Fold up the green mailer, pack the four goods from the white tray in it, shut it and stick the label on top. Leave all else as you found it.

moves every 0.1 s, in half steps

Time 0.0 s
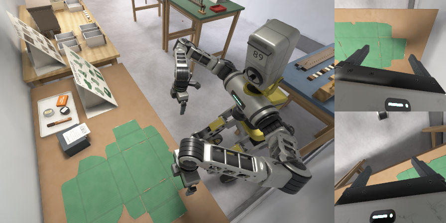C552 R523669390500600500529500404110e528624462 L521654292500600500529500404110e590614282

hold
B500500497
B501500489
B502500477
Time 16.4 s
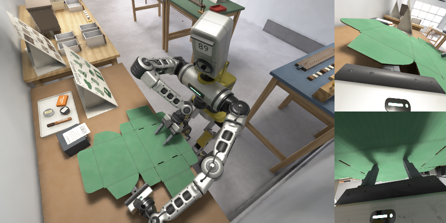C552 R498694352441568457559500419069e476618404 L461688299432511573573500568000e553665303

R492560494
R500538500
R500528504
hold
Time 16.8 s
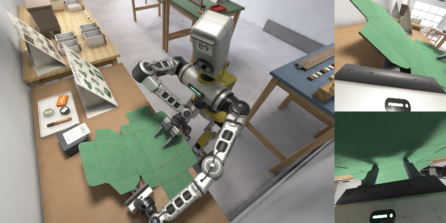C552 R497698351438564455559500419069e478621400 L461688299432511573573500568000e553665303

hold
L512470516500508500500
L528442532500516500500
L544436538500518500500
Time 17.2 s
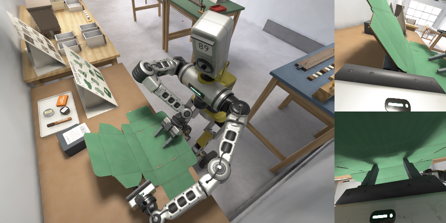C552 R497698351438564454559500419069e478621400 L466681304438510578578500562000e558661299

L554448540498516498500e568456466
Re496506500 L564460540496514496500
L570472542494516496500
L574488542492516494500
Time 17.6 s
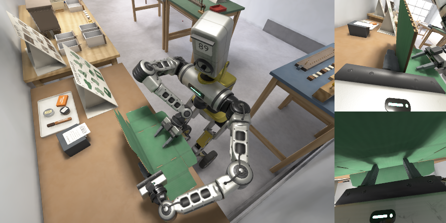C552 R497698351438564454559500419069e478621400 L480673312447515584585501553000e573653293

L576502542488514490500
L574516544484508488500
L572528544482504488500
Re496512498 L568540544480500486500e574480500
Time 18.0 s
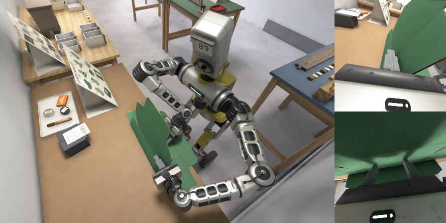C552 R497698350438564454559500419069e478621400 L496676320452528583587501550000e590649290

L558544540482496486500e566482504
L534532528488498490500
L508512512496500494500
L474488490508504498500
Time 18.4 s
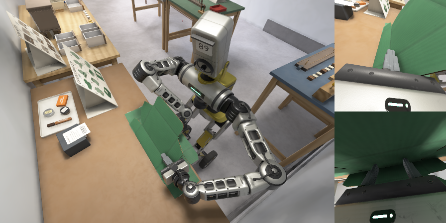C552 R497698351438564454559500419069e478621400 L502680324451533581586502551000e599647291

L446468470516506504500
L426468456514504504500
L418478446508500504500
L412502440500496500500e400506512
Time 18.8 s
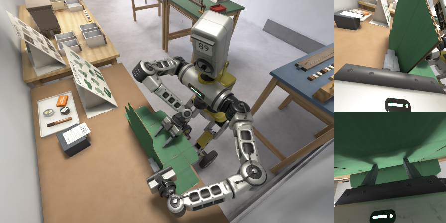C552 R497698351438564454559500419069e479621400 L486674314452525584587500549000e582649291

L418524432494492496500e400504518
L456544418486492492500
L498554410478498492500
L520548430468512504500
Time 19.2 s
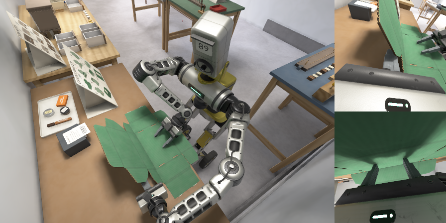C552 R497698351438564454559500419069e479621400 L480683298452537580586503551000e565651295

L524538462460528516500
L526532478456538522500
L528530478456540524500
L528530478454540522500
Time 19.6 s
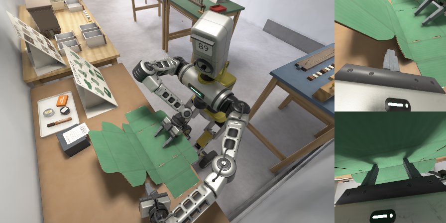C552 R497698351438564454559500419069e479621400 L486689292466555576593531520000e559651298

L528530478454540522500
L528530478456538522500
L526528478460536522500
L518518484474524514500
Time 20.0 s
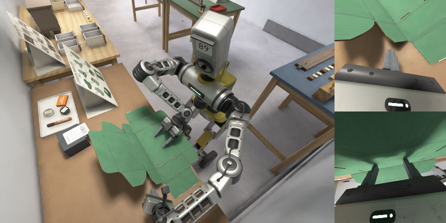C552 R497698351438564454559500419069e479621400 L492695288474572564587546483000e563648296

hold
hold
hold
L498502500
L498504506500504502500
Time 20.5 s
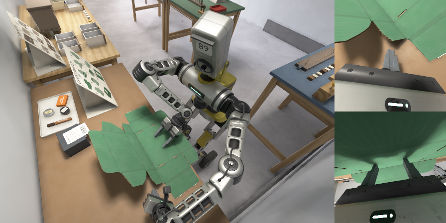C552 R497698351438564454559500419069e479621400 L493695288475573563586547481000e564647296

L498510534500526510500
L502512562502544518500e500500502
L516498562500532516500
L532474548498508508500
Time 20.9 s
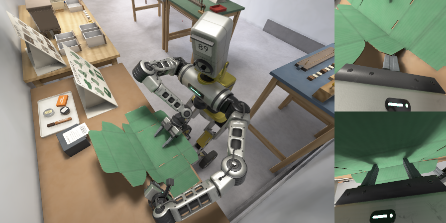C552 R497698351438564454559500419069e478621401 L494696298482571568575555463000e566646295

L536462544498498504500
L528462552498498502500
L512466560498498502500
L498470564498498500500
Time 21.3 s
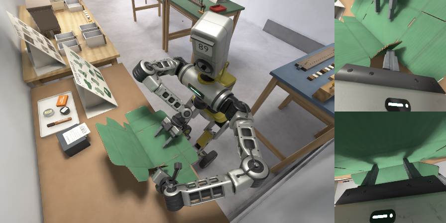C552 R497698351438564454559500419069e478621401 L500688309479572566574556463000e580641292

L478482564498498500500
L462494560496500500500e476482506
L448508550
L440518540498502500500
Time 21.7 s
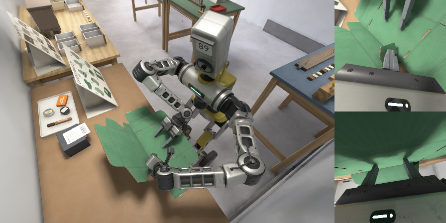C552 R497698351438564454559500419069e478621400 L492687323479574564575554461000e576637293

L442530524500504498500
L448532510502506496500
L464524500504506494500
L486512498504504496500
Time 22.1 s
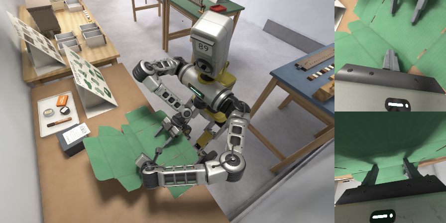C552 R497698351438564454559500419069e479621400 L482692326484574566575552459000e563641297

L516490494502500500500
L542470490500496502500
L552466476502498502500
L552476464506504498500e542490490
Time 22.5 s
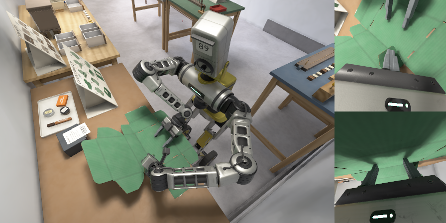C552 R497698351438564454559500419069e479621400 L490687323482573566575554460000e571639294

L544488456510506494500
L534496454510506494500
L522504452
L510506454
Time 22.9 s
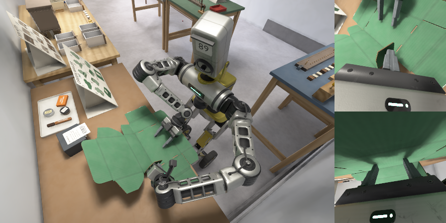C552 R497698351438564454559500419069e479621400 L498685314487570571575554461000e574640293

L504506472
hold
hold
hold
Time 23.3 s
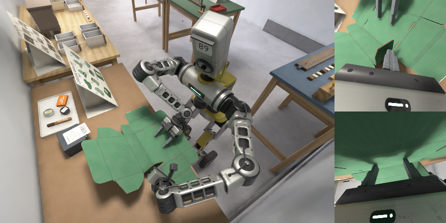C552 R497698351438564454559500419069e479621400 L498686310487570571575554461000e573641293

hold
L496502498
hold
hold
L498502498
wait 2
